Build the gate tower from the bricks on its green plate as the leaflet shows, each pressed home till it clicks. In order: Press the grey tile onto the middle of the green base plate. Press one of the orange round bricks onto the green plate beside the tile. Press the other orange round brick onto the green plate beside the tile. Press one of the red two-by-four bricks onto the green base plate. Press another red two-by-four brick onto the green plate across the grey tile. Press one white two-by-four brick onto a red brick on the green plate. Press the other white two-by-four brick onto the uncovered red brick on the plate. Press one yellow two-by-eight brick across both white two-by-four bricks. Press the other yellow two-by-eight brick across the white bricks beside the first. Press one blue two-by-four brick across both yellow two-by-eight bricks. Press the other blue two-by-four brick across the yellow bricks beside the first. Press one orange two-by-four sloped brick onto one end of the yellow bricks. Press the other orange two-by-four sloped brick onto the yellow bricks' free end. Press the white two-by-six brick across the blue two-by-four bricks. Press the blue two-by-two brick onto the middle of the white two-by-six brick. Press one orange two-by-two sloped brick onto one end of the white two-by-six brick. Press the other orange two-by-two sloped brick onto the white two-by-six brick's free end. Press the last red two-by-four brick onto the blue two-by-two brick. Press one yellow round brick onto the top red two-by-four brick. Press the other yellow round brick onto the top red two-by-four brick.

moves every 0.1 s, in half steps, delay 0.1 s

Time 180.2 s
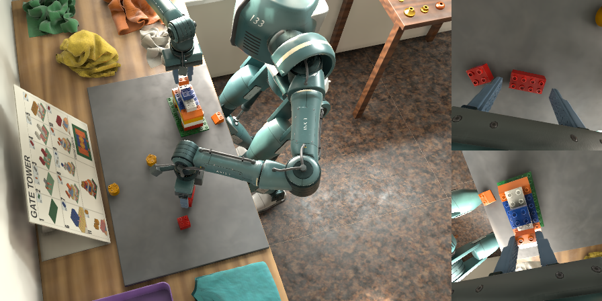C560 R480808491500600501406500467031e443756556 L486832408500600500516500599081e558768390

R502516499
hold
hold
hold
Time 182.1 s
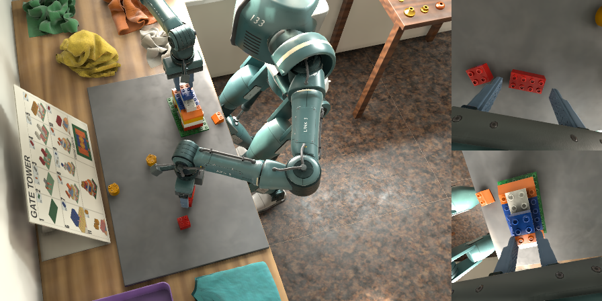C560 R480815490501600500407501464031e443760556 L486832408500600500516500599081e558768390

R500502500500500500511
R500500500
hold
hold
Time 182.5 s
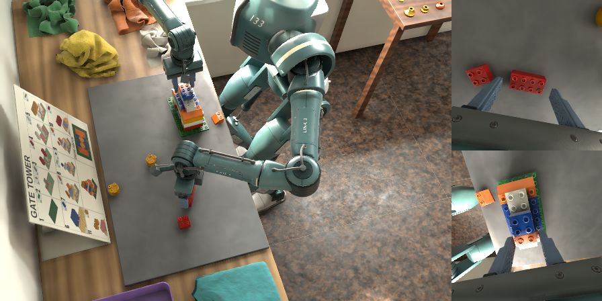C560 R480815490501600500407501464042e443760556 L486832408500600500516500599081e558768390

R500496500
R500480500
R503456498500504500500
R511424496500516500500
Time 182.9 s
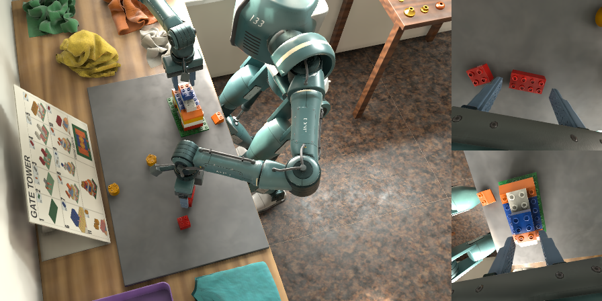C560 R481812490501600500407501464042e443759556 L486832408500600500516500599081e558768390

R521406492500530500500
R537428488500552500500e513446471
R548472483500570500500e513464467
R553518480500580500500e513488460
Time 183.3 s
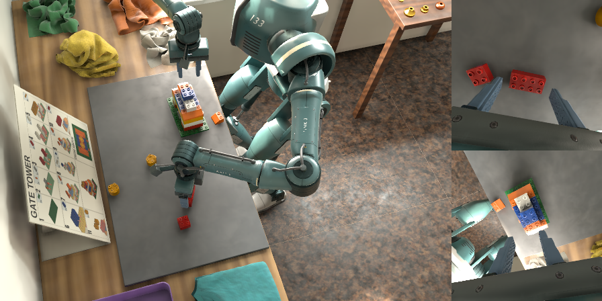C560 R486797488501600500400501491042e445750552 L486832408500600500516500599081e558768390

R555550479500580500500e515502454
R556574481500582500500e514520452
R553588480499580498500e516532451
R552598481499578498500e519540449
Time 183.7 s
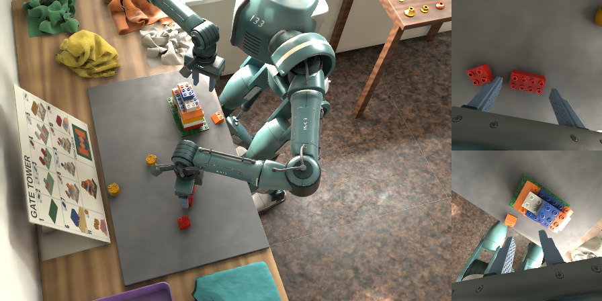C560 R498808484500600500412500547042e448749543 L486832408500600500516500599081e558768390

R548602483500574500500e520546451
R540592486500562500500e520548458
R531576489500546500500e517544469 Le500500500
R517552493500528500500
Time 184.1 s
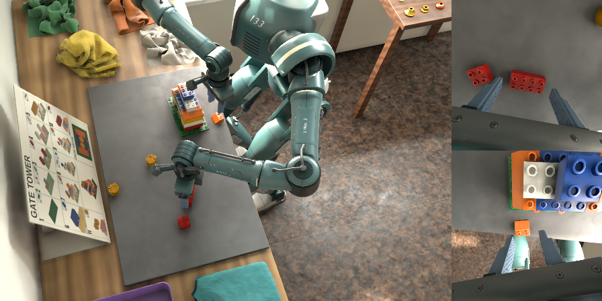C560 R507828481500600500444500583042e452759533 L486832408500600500516500599081e558768390

R510532497498514501500
R503516498
hold
hold
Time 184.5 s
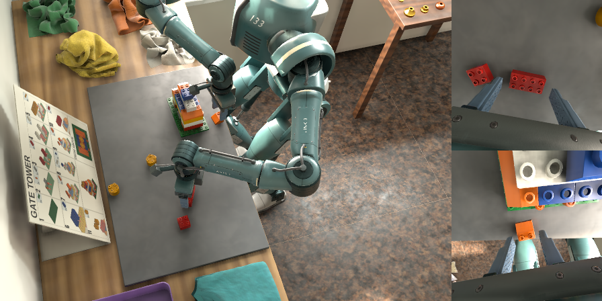C560 R509834480499600500452500588042e454763530 L486832408500600500516500599081e558768390

hold
R500514500501500497500
R499528498
R498532497
R498524497
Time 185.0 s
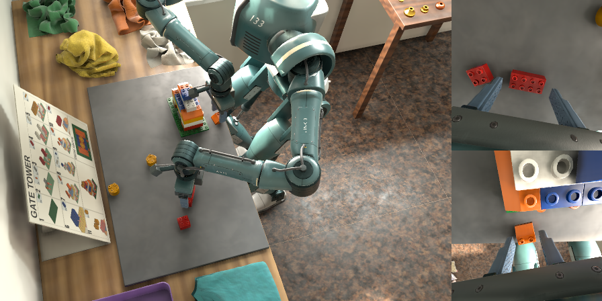C560 R509838480501600500452500588042e454765530 L486832408500600500516500599081e558768390

R499514498
hold
hold
R500500500500500500460
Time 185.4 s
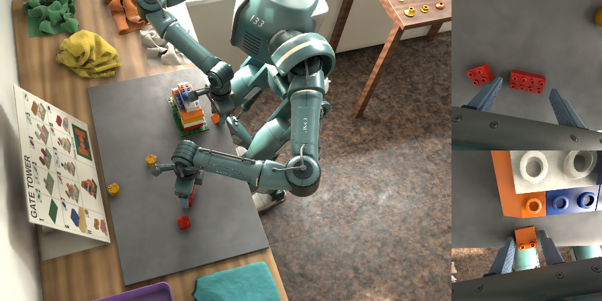C560 R508840480501600500452500588042e455767530 L486832408500600500516500599081e558768390

R500500500500500500460
R500500500500500500461
hold
hold
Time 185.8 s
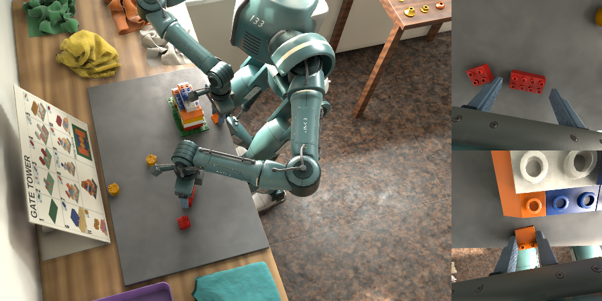C560 R508840480501600500452500588031e455767530 L486832408500600500516500599081e558768390

hold
R500484500
R498462501500498500500
R493432500500488500500
R487408498500476500500
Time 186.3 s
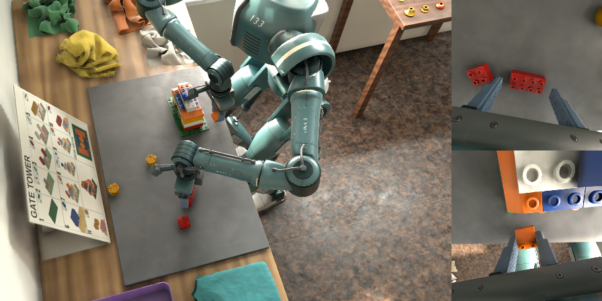C560 R508835480501600500451500587031e454765530 L486832408500600500516500599081e558768390

R477394497500458500500
R470396497500442500500
R465412495500432500500
R461430493501428502500
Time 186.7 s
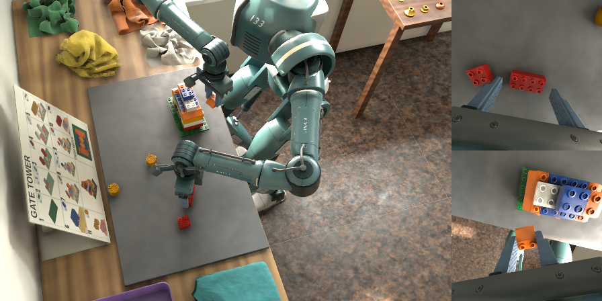C560 R503814479501600500425501566031e452754534 L486832408500600500516500599081e558768390

R461448493501426502500
R461460493500426500500
R459472494500426500500
R459484494500428500500
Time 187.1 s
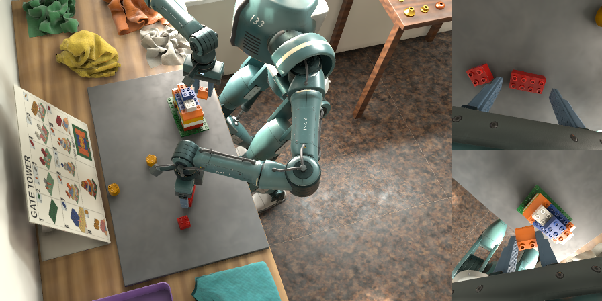C560 R495803477501600500402501519031e450750538 L486832408500600500516500599081e558768390

R462502494501430502500
R466518494501436502500
R476538495500452500500
R485548497500470500500
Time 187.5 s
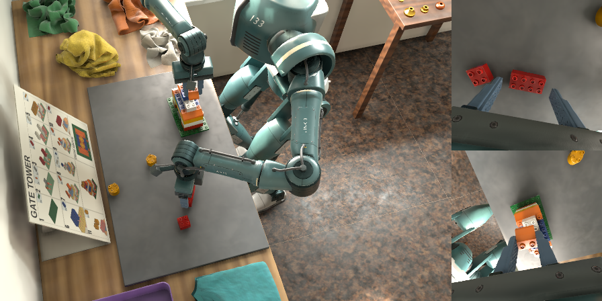C560 R487804476501600501404501472031e449752540 L486832408500600500516500599081e558768390

R493544500500486500500
R497528499
R500514500
R500504500
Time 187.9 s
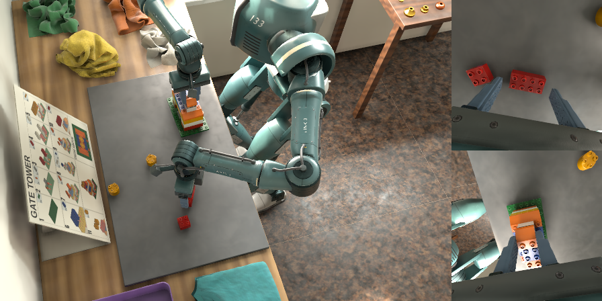C560 R486812476501600501407501463031e448756541 L486832408500600500516500599081e558768390

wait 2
R499500503
R496502505
hold
R498504501
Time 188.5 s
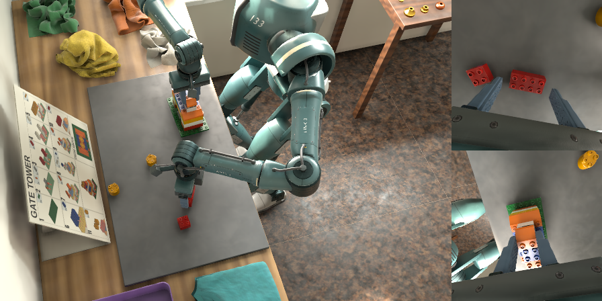C560 R486813477501600501407501463031e448757541 L486832408500600500516500599081e558768390

R500506500
R500508500
R500512500
R500514500
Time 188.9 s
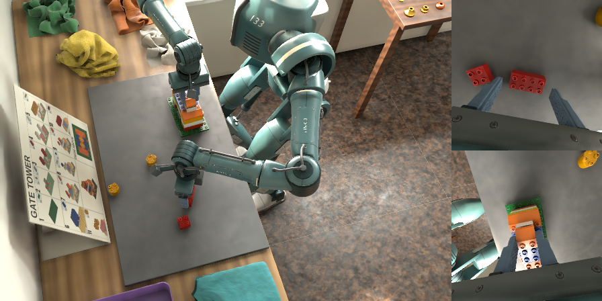C560 R485814477501600501407501463031e448757542 L486832408500600500516500599081e558768390

R500518500
R500522500
R500520500
hold
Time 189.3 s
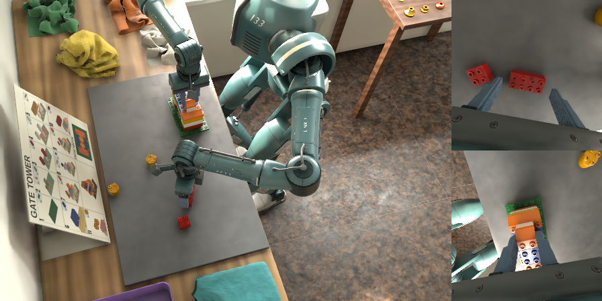C560 R485815477501600501407501464031e448758542 L486832408500600500516500599081e558768390

hold
R500510500 L500522500
R500502500500500500511 L498540501500498500460
R500500500 L500536500500498500460
L500518500500500500460
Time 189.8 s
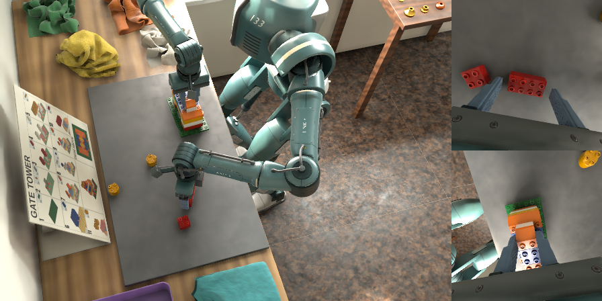C560 R485815477501600501407501464034e448758542 L486836408500600500515500599078e558770390

R501498502 L501506502500500500460
L500504500500500500490
L500504500500500500490
L500504500500500500490
hold
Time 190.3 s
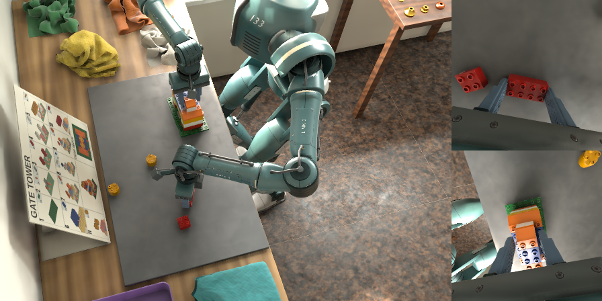C560 R486815477501600501407501464042e448758542 L486838408500600500515500599062e558770390

hold
R500480500500500500518
R497458499 L501500502
R478434506 L501488509
R455424515 L499470519500496500500
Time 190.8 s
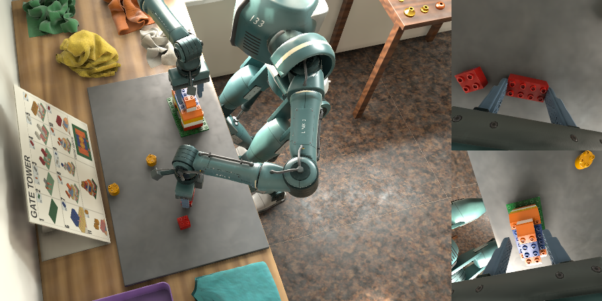C560 R485809477501600501407501463058e448756542 L486838408500600500515500599062e558770390

R426442527 L497448541500490500500
R404474533 L494436564500486500500
R391500536 L492432581500486500500
R390514537 L493436587500484500500
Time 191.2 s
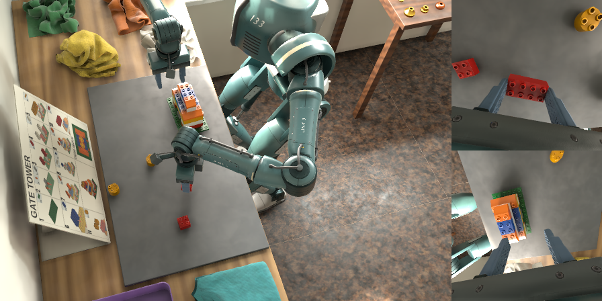C560 R469799482501600500407501464060e445751552 L485827418499600500507500600062e556769390

R390524537 L495440591499482498500
R393530535 L494442592499480498500
R395536534 L493444595500480500500
R396538536499500503500 L494448596500480500500e427480522
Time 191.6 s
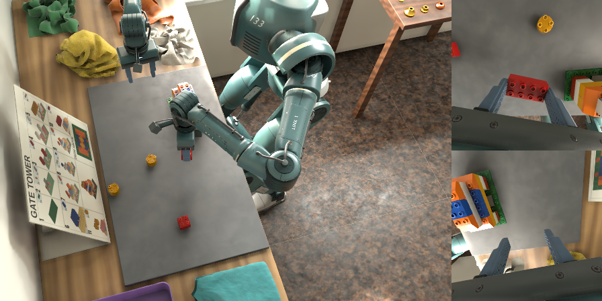C560 R446804490501600500407501464060e442754563 L484815437500600499494501600062e545766392

R399542534 L494452596500480500500e425476526
R404546533 L494454596502480499500e419476536
R417548528 L493458599502480499500e418478541
R430540523 L492460602500480500500
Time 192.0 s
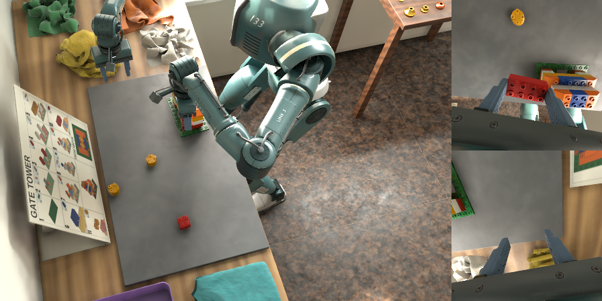C560 R425813497500600500407500464060e442759569 L483804457500600500480500598062e529762397

R457532514 L492472602500480500500
R476524507 L493484599501480502500
R490512503 L494508577501484502500
L498530552500488500500
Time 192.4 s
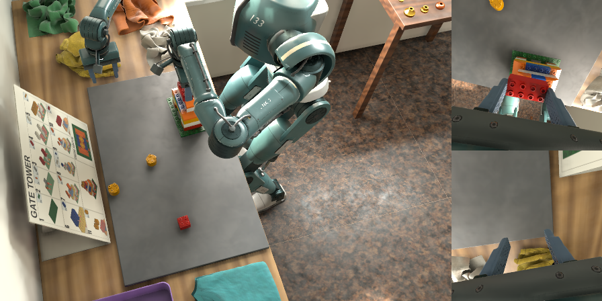C560 R417820499500600500407500463060e442762570 L481799479500600500467500594062e512758409

L499536526
L501528509
L500516500
hold
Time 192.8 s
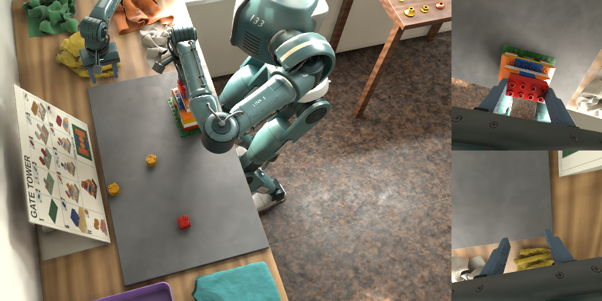C560 R417820499500600500407500463060e442762570 L481806483500600500463501593062e507760414

hold
hold
L502500499503502501500
L504500500504504502500
L504502500
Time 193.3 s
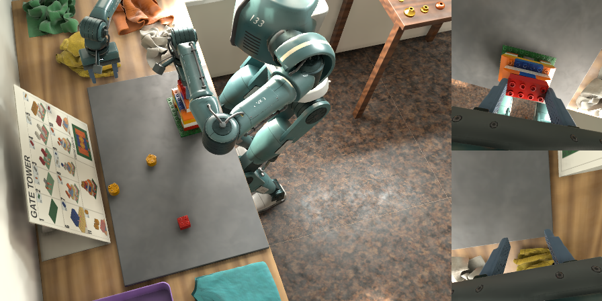C560 R417820499500600500407500464060e442762570 L481806483500600501464499593062e507761413

hold
L502506499
L502508499
L500514500
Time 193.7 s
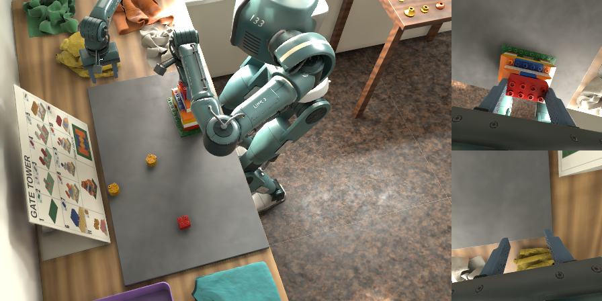C560 R417820499500600500407500464060e442762570 L482807483499600501465498594062e508762413

L500518500
L500526500
L500534500
L500530500
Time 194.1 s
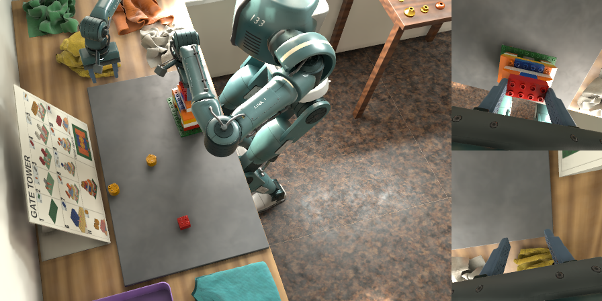C560 R417820499500600500407500464060e442762570 L482808483498600501465498594063e508763413

hold
hold
L500512500
L500502500501500497511
L500500500
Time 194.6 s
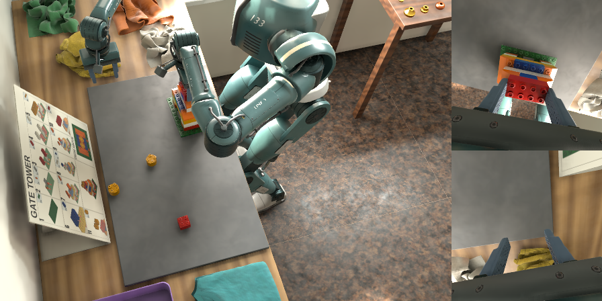C560 R417820499500600500407500464060e442763570 L482809483498600501465498593063e508763413

hold
L501498502
L500496500
L500480500
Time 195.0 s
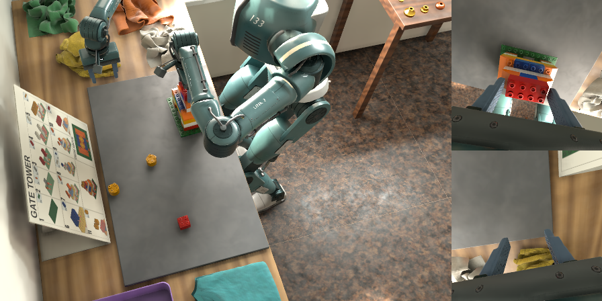C560 R417820499500600500407500464060e442762570 L482809483499600501465499594074e508763413

L498460497500500500476
Re501500502 L490432487500502500500e506458494
L478420471500504500500
L460442444500506500500
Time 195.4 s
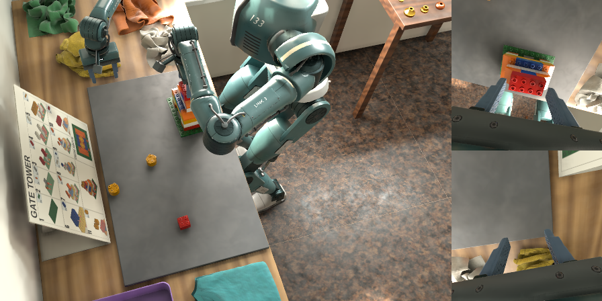C560 R417820499500600500407500464060e442762570 L481801482499600501465499594064e508758412

L446478423500508500500e532484472
L437510409500508500500e537486469
L436526407500508500500e531498475
L440540410500508500500
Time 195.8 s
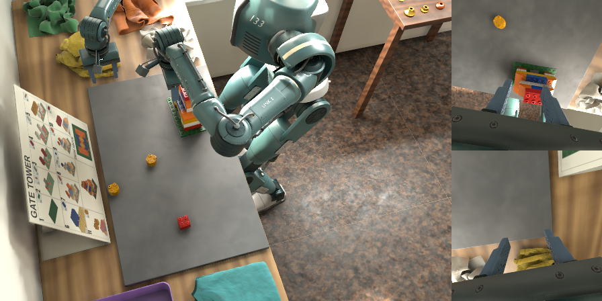C560 R417820499500600500407500464060e442762570 L469795465499600501471498596050e516754406

L440548414498510501500
L441552416498510501500
L442554418497510499500
L442556418498508501500
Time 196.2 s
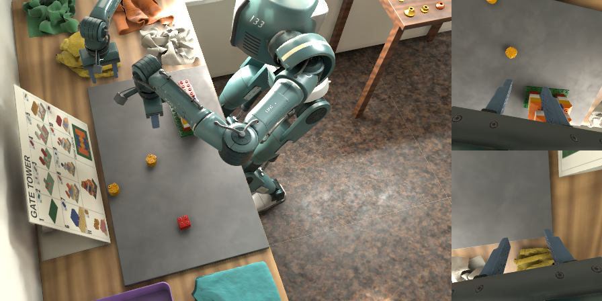C560 R417820499500600500407500464060e442763570 L459803450500600501476499597050e518758404

L443558420498508501500
L443560420498508501500
L445562421498508501500
L445562421498508501500
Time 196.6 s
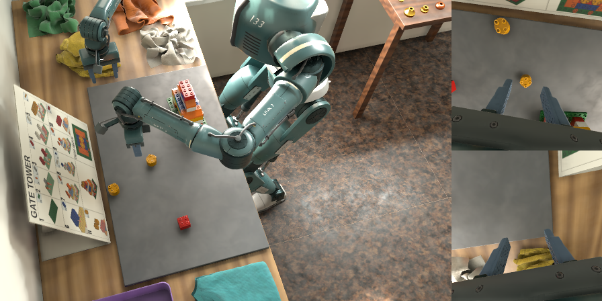C560 R417820499500600500407500464060e442763570 L447815432500600501482499598050e517763405

L446562427498510501500
L453556435498508501500
L461546449498506501500
L473532465
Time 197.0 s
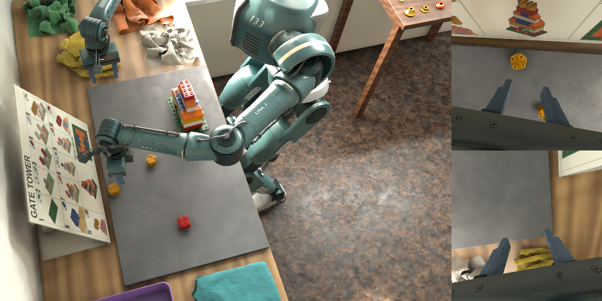C560 R417820499500600500407500464060e442763570 L436827417501600500488500599050e511769411

L483520480
L489508490
hold
L498500501500502500500
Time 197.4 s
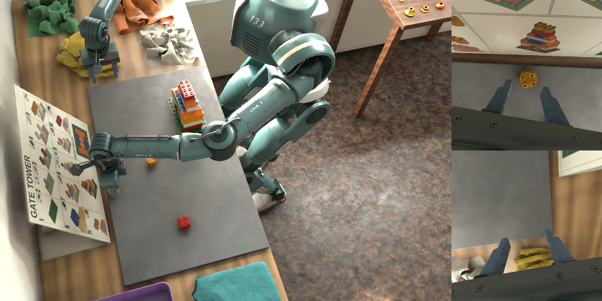C560 R417820499500600500407500464060e442763570 L432832411500600500489500599050e507771415

hold
hold
L494522501501506502500
L489542502501512502460
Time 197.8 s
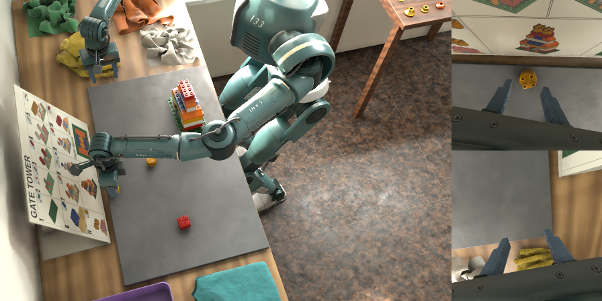C560 R417820499500600500407500464060e442763570 L432832411500600500490500599050e507771415

L492538502501510502460
L497518502498504501460
L500506500498500501462
L500504500500500500500
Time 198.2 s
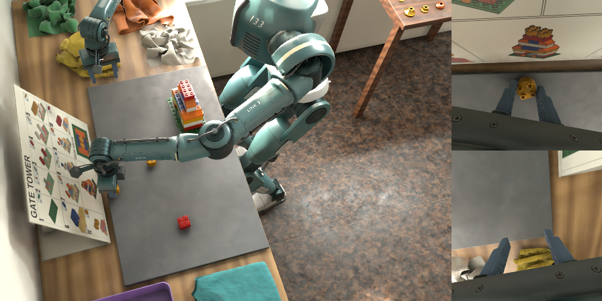C560 R417820499500600500407500464060e442763570 L431839411499600500496500600031e506774417

hold
hold
hold
hold
L508490509
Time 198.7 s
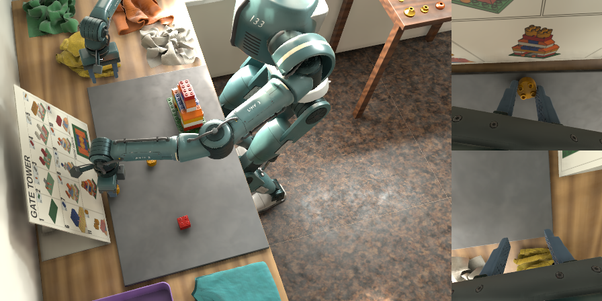C560 R417820499500600500407500464060e442763570 L431839411499600500496500600031e505774417

L519474524500502500500
L535452544500504500500e537476457
L552442565502506499500e544472453
L559438577502506499500e538468459
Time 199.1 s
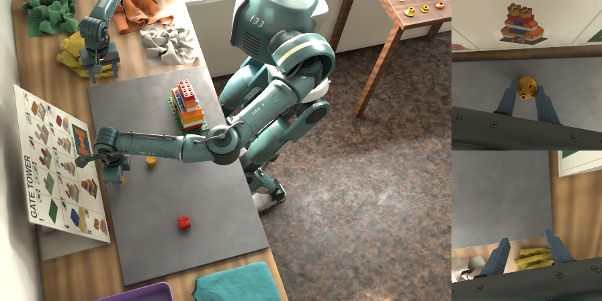C560 R417820499500600500407500464060e442762570 L436832418499600500498500600031e510772412

L561442580502506499500
L564442581501506497500
L564442581502508496500
L563444584503508498500
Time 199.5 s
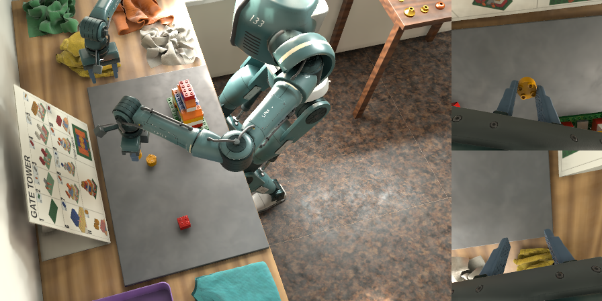C560 R417820499500600500407500464060e442762570 L449819434499600500503500600031e518766405

L564446585502506499500
L565448583501506497500
Re500502500 L563448584501508497500e493474504
L564450585502508499500
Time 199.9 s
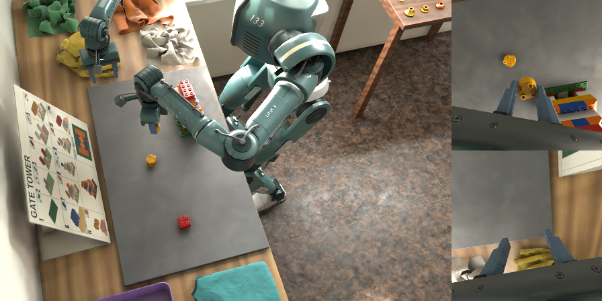C560 R417820499500600500407500464060e442762570 L462808452499600501508499600031e519763403

L567452586502508499500
L567456586502508499500
L564464585501508497500
L555482574501506497500
